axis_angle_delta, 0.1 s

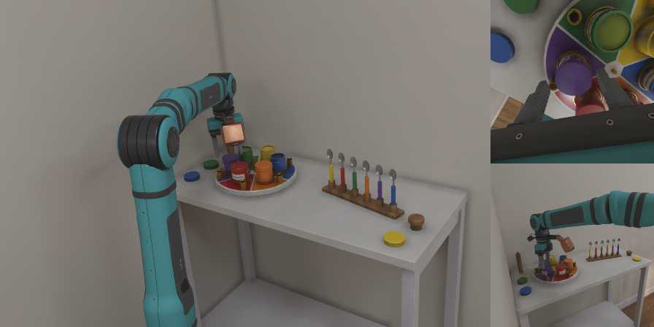R 645 -190 957, 0 0 -100, 15 -99 0, 67. Base. Camera -1040 -204 1690, 91 -2 -42, -7 -99 -11

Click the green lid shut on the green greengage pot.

position: 3.0 1.8 1.1; rotation: 0.16 -0.95 -0.28 3.6
base: 0.0 0.0 0.0
